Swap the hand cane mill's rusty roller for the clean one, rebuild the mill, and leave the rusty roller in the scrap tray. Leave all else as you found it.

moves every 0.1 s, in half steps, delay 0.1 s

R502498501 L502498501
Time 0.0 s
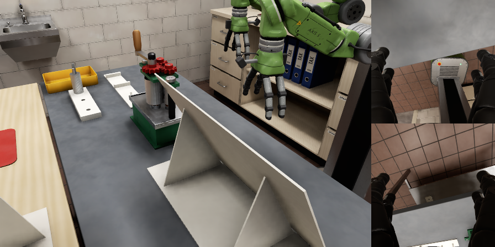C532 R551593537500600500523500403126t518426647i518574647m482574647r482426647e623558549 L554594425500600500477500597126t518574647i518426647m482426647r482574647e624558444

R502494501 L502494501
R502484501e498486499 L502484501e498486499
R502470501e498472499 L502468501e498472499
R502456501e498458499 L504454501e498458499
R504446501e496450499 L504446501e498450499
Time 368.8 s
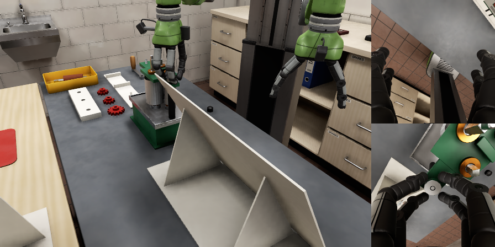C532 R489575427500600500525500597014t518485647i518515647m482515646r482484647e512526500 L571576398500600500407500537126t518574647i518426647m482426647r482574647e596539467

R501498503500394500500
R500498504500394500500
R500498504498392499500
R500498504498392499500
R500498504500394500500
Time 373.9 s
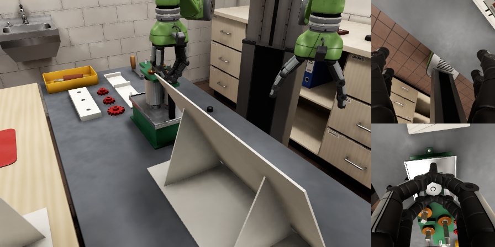C532 R489576427500600500408500461000t519496646i518503645m482505645r482498645e511540496 L571576399500600500407500537126t518574647i518426647m482426647r482574647e596539467

Rt499505498i500493497m500492497r500506497
Rt499506497i500492496m500491496r500508496e501490503
Ri500493496m500492496r500507496
R502496504t499506497
hold
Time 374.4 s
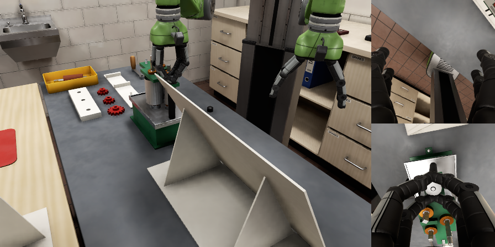C532 R489575427500600500407500463000t519496646i518503646m482505646r482497645e511539496 L571576399500600500407500537126t518574647i518426647m482426647r482574647e596539467

Rr500507497
hold
Rt499501499i500497498m500496498r500502498
Rt499494500i500505500m500504500r500494500
Rt499489501i500511501m500509501r500488501
Rt500489501i500512501m500510501r500488501
Rt500492501i500511501m500509501r500489502
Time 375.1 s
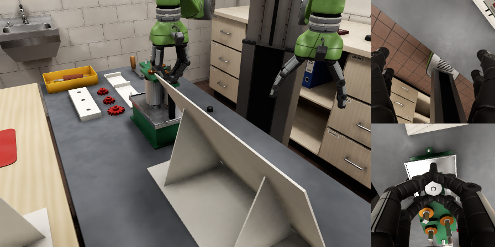C532 R489575427500600500407500462000t518491646i518507645m482508646r482493645e511539496 L571576399500600500407500537126t518574647i518426647m482426647r482574647e596539467

Rt500497500i500505501m500504501
Ri500501500m500501500r500499500
R498498503500492500500t500501500i500499500m500499500r500501500
R498498503500454500500
R500498504500414500500
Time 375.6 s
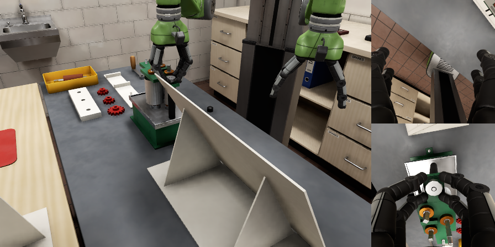C532 R489575427500600500408500461016t518484646i518516647m482516647r482484647e511539496 L571576398500600500407500537126t518574647i518426647m482426647r482574647e596539467

R501498505500392500500
R501498505498388499500
R500498504500388500500
R498498503500388500500
R499498502500388500500
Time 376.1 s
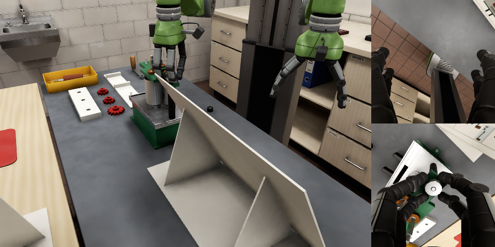C532 R489575427500600500475500403014t518485647i518515646m482515647r482485647e511537497 L571576399500600500407500537126t518574647i518426647m482426647r482574647e596539467

R500500504500388500500
R500498504500388500500
R500498504500388500500
R501498503500388500500
R501498503500388500500
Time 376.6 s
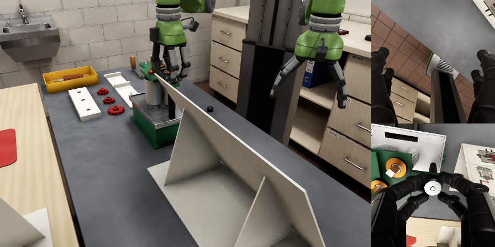C532 R489575427500600500570500429014t518485647i518515646m482515647r482485647e511534498 L571576398500600500407500537126t518574647i518426647m482426647r482574647e596539467

R500498504500388500500
R500498504500388500500
R501498503500388500500
R501498503500388500500
R501498503498388499500
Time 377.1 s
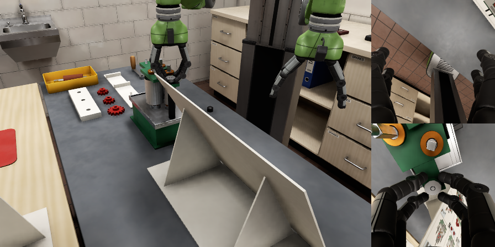C532 R489575427500600501597500524014t518485647i518515646m482515647r482485647e512530499 L571576398500600500407500537126t518574647i518426647m482426647r482574647e596539467

R500498504498388499500
R500498504500388500500
R498498503500388500500
R501498503500388500500
R501498503500388500500
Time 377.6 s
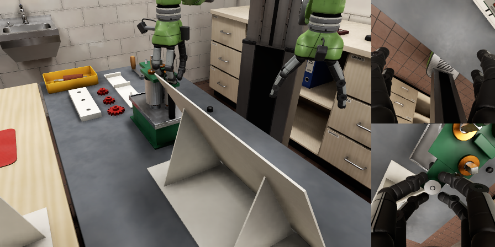C532 R489575427500600500530500595014t518485647i518515646m482515647r482485647e512526500 L571576399500600500407500537126t518574647i518426647m482426647r482574647e596539467

R501498503498388499500
R498498503498388499500
R500498504500388500500
R500498504499388502500
R501498503498388499500e500494500
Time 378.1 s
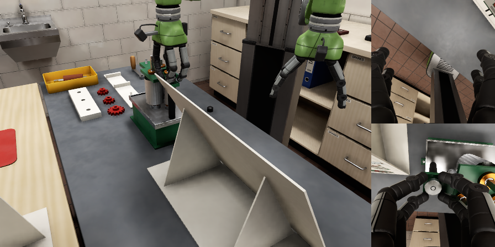C532 R489575427500600501434500575014t518485647i518515646m482515647r482485647e512521500 L571576398500600500407500537126t518574647i518426647m482426647r482574647e596539467

R501498503500396500500
R498498503500434500500
R500498504500474500500
hold
hold
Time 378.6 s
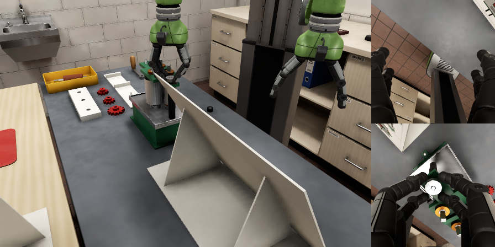C532 R489575427500600500401500514014t518485647i518515646m482515647r482485647e512519501 L571576398500600500407500537126t518574647i518426647m482426647r482574647e596539467

Rt500503500i500498500m500497500r500503500
Rt500505500i500495500m500495500r500505500
Rt500505500m500495500r500505500
Rt500505500i500495500m500495500r500505500
Rt500501500i500495500m500495500r500505500
Ri500495500m500495500r500505500
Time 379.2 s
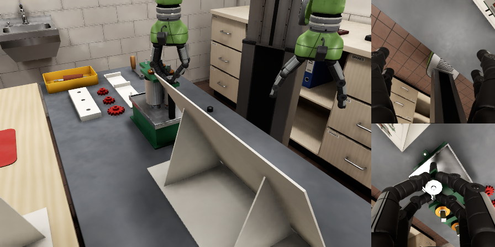C532 R489575427500600500401500514005t518490647i518511647m482510647r482490647e512519501 L571576398500600500407500537126t518574647i518426647m482426647r482574647e596539467

R501500503500508500500t500502499i500499499m500498499r500501499
R501500503500546500500t500506498i500495497m500494497r500505497
R501498503500586500500t500509497i500490495m500490495r500510495
R500498504500608500500t500509496i500488495m500488494r500512495
R500498504497612501500t500509496i500488495m500487494r500512494
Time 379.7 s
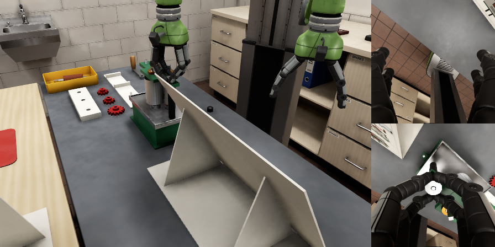C532 R489575427500600501415500553000t519494646i518507645m482507646r482494645e512522500 L571576398500600500407500537126t518574647i518426647m482426647r482574647e596539467

R500496504499612502500
R500496504500612500500
R501498503500612500500m500487494
R501496503500612500500
R501496503500612500500
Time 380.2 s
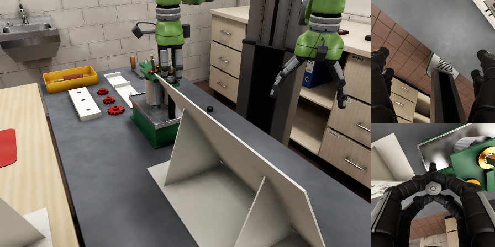C532 R489575427500600500502500600000t519494646i518506645m482506646r482495645e512527500 L571576398500600500407500537126t518574647i518426647m482426647r482574647e596539467

R501498503500612500500
R502496504500612500500
R501496505500612500500
R501498503500612500500r500511495
R500496504500612500500
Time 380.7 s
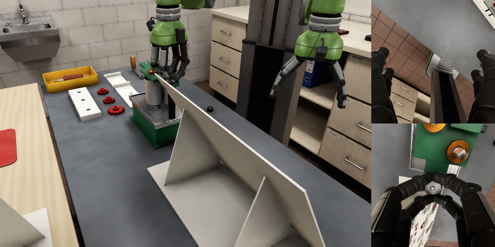C532 R489575427500600500581500559000t519494646i518506645m482503645r482497644e512531499 L571576398500600500407500537126t518574647i518426647m482426647r482574647e596539467

R500496504500612500500i500490495
R500496504500612500500
R500496504500612500500
R500496504500612500500
R501496505500612500500
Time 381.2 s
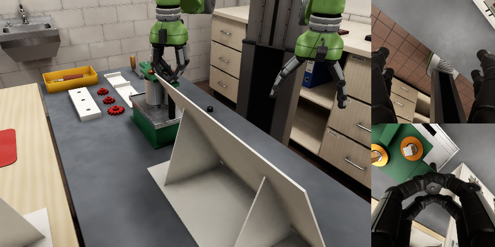C532 R489575427500600500592500461000t519495645i518504645m482504645r482498644e511535498 L571576398500600500407500537126t518574647i518426647m482426647r482574647e596539467

R501496505500612500500
R502496504500612500500
R502496504500612500500
R501496505500612500500m500488494
R502496504500612500500t499507497i500493496m500489495r500506497
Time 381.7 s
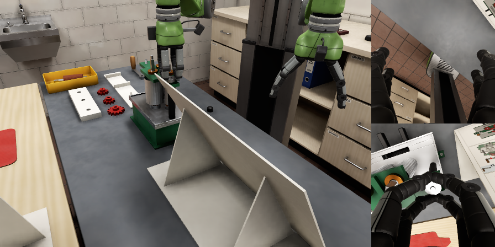C532 R489575427500600500515500401000t519494646i518503645m482506646r482499644e511538497 L571576398500600500407500537126t518574647i518426647m482426647r482574647e596539467

R501496503500612500500t499509496i500491496m500486494r500507497
R501496503498614499500r500507497
R500498504498614499500
R500500504500606500500i500493496m500483492
R500500504500568500500
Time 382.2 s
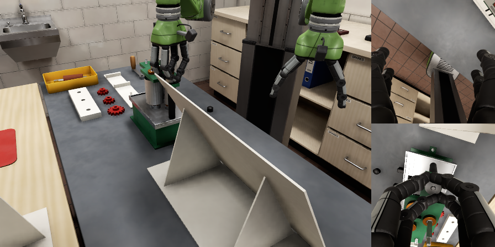C532 R489575427500600500424500436000t519491647i518501644m482511648r482502642e511540496 L571576399500600500407500537126t518574647i518426647m482426647r482574647e596539467

R501500505500528500500
hold
Rm500480491
R500498504m500481491r500503498
Rt500508496i500500499m500486494r500498500
Rt500499498i500510502m500497497r500488503
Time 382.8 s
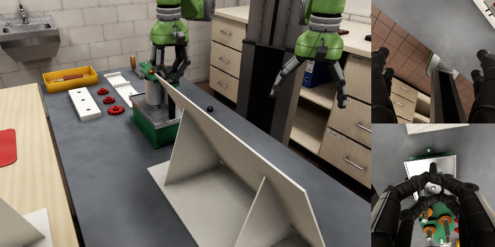C532 R489575427500600501408500460000t519490647i518500643m482512648r482503642e511540496 L571576399500600500407500537126t518574647i518426647m482426647r482574647e596539467

Rt500493499i500516503m500505498r500480504
Rt500493500i500519505m500505499r500478506
Ri500523506r500474506
Ri500527508m500502500r500471508
Ri500529508r500470507
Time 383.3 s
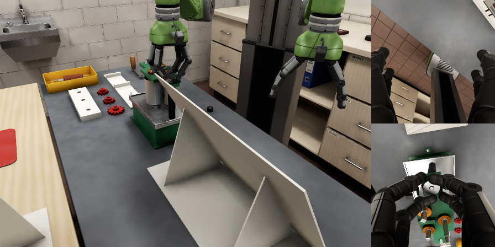C532 R488575427499600500408499461010t519483647i518509644m482517647r482495642e511540496 L571576398500600500407500537126t518574647i518426647m482426647r482574647e596539467

Ri500506502r500484504
R502498501i500496499r500502500
Ri500492499r500509499
Ri500494499r500510499
Rr500506499
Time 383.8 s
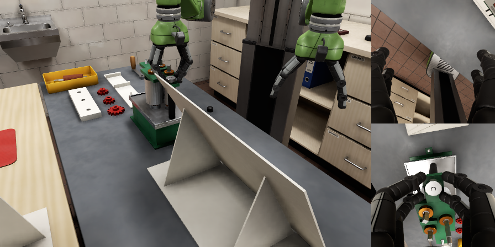C532 R489575427500600500408500461021t519482647i518520647m482517647r482478647e511541496 L572576398500600501407500537126t518574647i518426647m482426647r482574647e596539467

hold
hold
hold
hold
R500482504t500495500i500505500m500505500r500495500
R498466508500496500500t500493500i500507500m500508500r500493500
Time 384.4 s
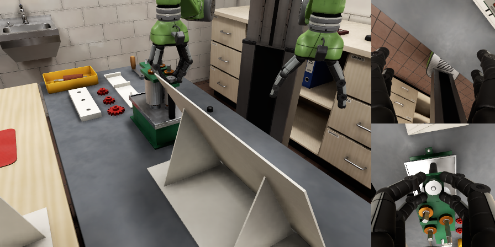C532 R489575427500600500408500461019t519482647i518518647m482517647r482482647e511541496 L571576398500600500407500537126t518574647i518426647m482426647r482574647e596539467

R488452521500480500500m500507500
R477444535500462500500
R464442555498448499500
R449448572500440500500
R437464586500436500500
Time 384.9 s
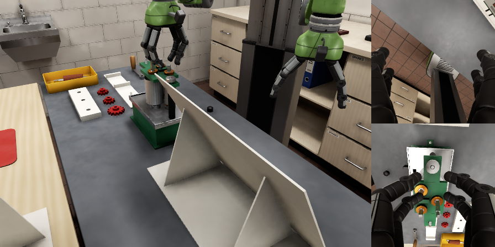C532 R485564433500600499420500440033t519476647i518525647m482525647r482475647e509529501 L572576398500600501407500537126t518574647i518426647m482426647r482574647e596539467

R433480593503434499500
R431492596503432499500
R432500595502432501500
R431516592502432501500
R436534588502432501500
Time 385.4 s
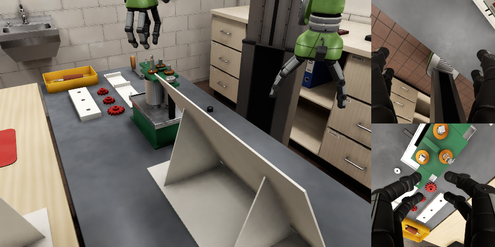C532 R468559457500600499468499405033t519476647i518525647m482525647r482475647e506523519 L571576399500600501407500537126t518574647i518426647m482426647r482574647e596539467

R443556580502432501500e495510548 Le498502499
R449572572502432501500
R458582566502434501500
R466588563502434501500e503550534
R488588560499432502500e518550538
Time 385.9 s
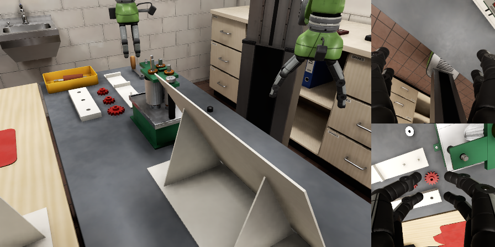C532 R453574477501600500529500404033t519476647i518525647m482525647r482475647e505528531 L571576399500600500407500537126t518574647i518426647m482426647r482574647e596539467

R521590556499430502500
R546586549499430502500
R562586545502434501500
R568582542502436501500
R567582541500436500500
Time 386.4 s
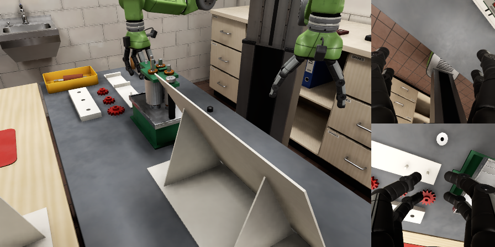C532 R459598490500600500580500440033t519476647i518525647m482525647r482475647e515540543 L571576399500600500407500537126t518574647i518426647m482426647r482574647e596539467

R558574536500444500500
R546558529500456500500
R528534519500472500500
R513514510
hold
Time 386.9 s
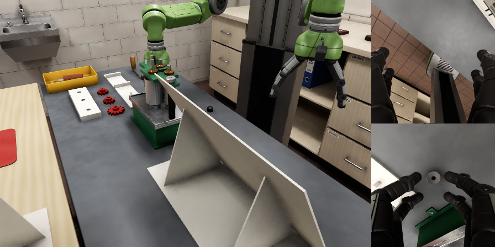C532 R473615498500600501598500481033t519476647i518525647m482525647r482475647e526545553 L571576399500600500407500537126t518574647i518426647m482426647r482574647e596539467

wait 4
R502498501
hold
R500500500
R500500500
hold
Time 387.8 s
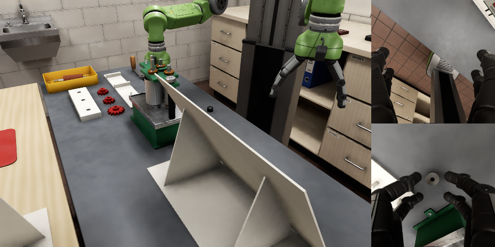C532 R473615498500600501598500482033t519476647i518525647m482525647r482475647e526545553 L571576399500600500407500537126t518574647i518426647m482426647r482574647e596539467

R502502501t500504500i500496500m500496500r500504500e500490500
R501518503t500506500i500494500m500495500r500506500
R499534502497500501500t500506500m500495500
R499542502t500502500i500498500m500498500r500502500
R499534502t500505498i500493498m500494498r500506498
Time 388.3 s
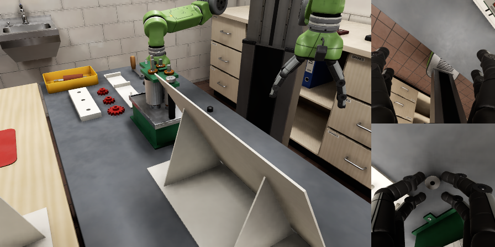C532 R473620498500600500598500482022t519481647i518520647m482520647r482480647e526545553 L571576399500600500407500537126t518574647i518426647m482426647r482574647e596539467

R499520502t500501500i500498500m500497500r500502500
Rt500504499i500495499m500496499r500505499
Rt500499501i500501501m500500501r500499501
hold
Rt500502500i500498500m500498500r500502500
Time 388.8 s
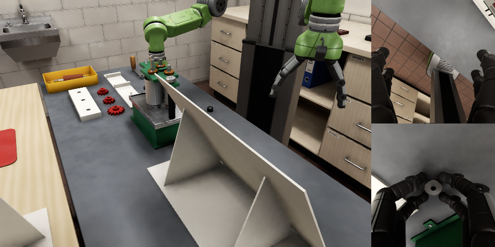C532 R472624498500600500598500482017t519484647i518516647m482517646r482483647e526547553 L571576399500600500407500537126t518574647i518426647m482426647r482574647e596539467

Rt500505500i500495500m500495500r500505500
hold
Rt500505500i500495500m500496500r500505500
Rt500505500i500495500m500495500r500505500
Rt500505500i500495500m500495500r500505500
Rt500505500i500495500m500495500r500505500
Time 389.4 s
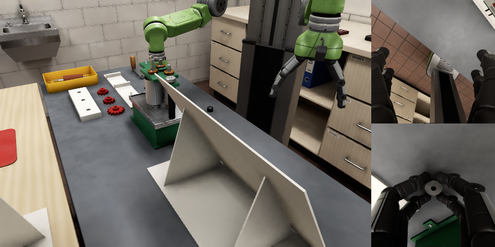C532 R472624498500600499598500482003t519491647i518510647m482511647r482490647e526547553 L571576399500600500407500537126t518574647i518426647m482426647r482574647e596539467

Rt500505500i500495500m500495500r500505500
Ri500499500m500494500r500500499
Rt500505498i500493497m500494497r500507497
Rt500509495i500486494m500488494r500513494
Rt500512494i500482492m500485492r500517493
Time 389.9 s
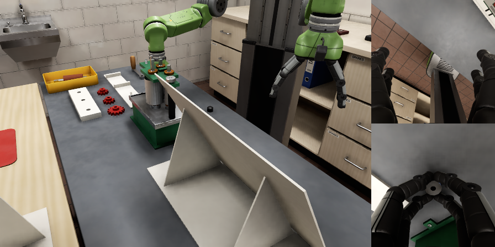C532 R472624498500600500598500482000t519494647i518508647m482507647r482492647e526547553 L571576399500600500407500537126t518574647i518426647m482426647r482574647e596539467

hold
Rt499508496
Ri500487493m500489495
Rt499507497i500488494m500490496r500511495
Rt499508496i500487493m500489495r500512494
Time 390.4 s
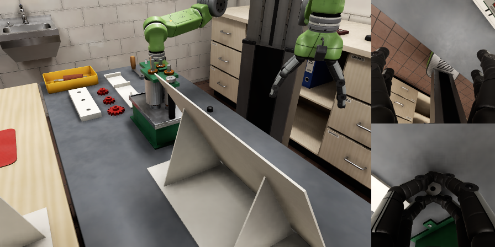C532 R472624498500600500598500482000t520498646i518504646m482503645r482497646e526547553 L571576399500600500407500537126t518574647i518426647m482426647r482574647e596539467

Rt499507497i500488494m500490495r500511495
Rt499505497i500490495m500492496r500509495
R502498501t499506497i500489495r500510495
R502492501
R502484501500494500500t499505498i500491496m500493497r500508497
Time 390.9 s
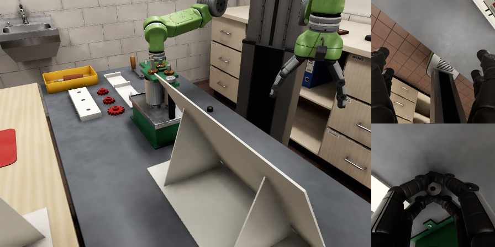C532 R473624498500600499598500482000t520498645i518504646m482503645r482497646e526547553 L571576399500600500407500537126t518574647i518426647m482426647r482574647e596539467

R501468498500472500500i500492496m500494497r500507497
R500452493500450500500t499504498
R498442487500436500500i500493497m500495498r500506497
R497438485500428500500i500492496m500494497r500507496e490482490
R497436482500426500500t499506497i500490495m500492496r500509495e489490487
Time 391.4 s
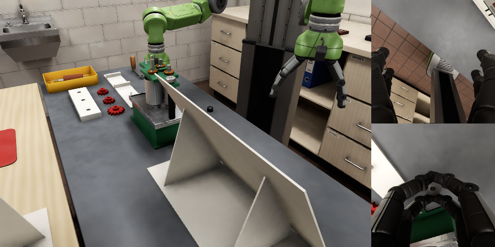C532 R472615496500600499599500513000t520498646i518504646m482503646r482497646e525543552 L571576399500600500407500537126t518574647i518426647m482426647r482574647e596539467

R498436480500426500500i500489494m500490495r500510495e487496483
R498438480501426498500t498507497i500488494r500511495e485498482
R498436480500424500500i500487494m500489495r500512495e484494479
R498436480500424500500m500490495e484490479
R498436483502426501500t499506497i500490495m500492496r500508496e482492478 Le500498500
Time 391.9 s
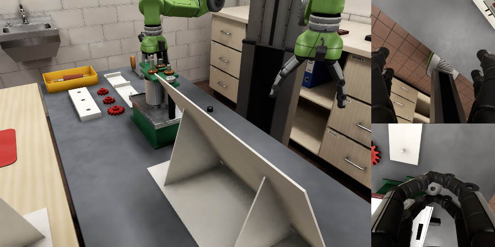C532 R471596490500600499563501577000t519497646i518504646m482503645r482497646e522541548 L571576399500600500407500537126t518574647i518426647m482426647r482574647e596539467

R497436482500426500500t499504498i500492497m500495498r500506497e482488476
R498438480501424498500m500494498e480484475
R498438480501424498500t499505498i500491496m500493497r500508497e481480473
R498438480500426500500t499504498i500492496m500494497r500507497e483480474
R497442477500426500500i500493496r500506497e481476473
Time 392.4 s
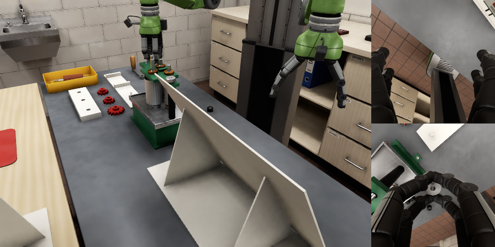C532 R471581485500600500507500600000t520497646i518503647m482503646r482497646e518538543 L571576399500600500407500537126t518574647i518426647m482426647r482574647e596539467

R497450473500426500500t499503498i500494497m500496498r500505497e480476470
R496464463500424500500t499505498i500492496m500494497r500507497e479480465
R494478455500424500500t499506497i500490495m500491496r500509495e477482459
R491488447500426500500i500489495r500510495
R492496442498430499500i500491496m500492497r500508497
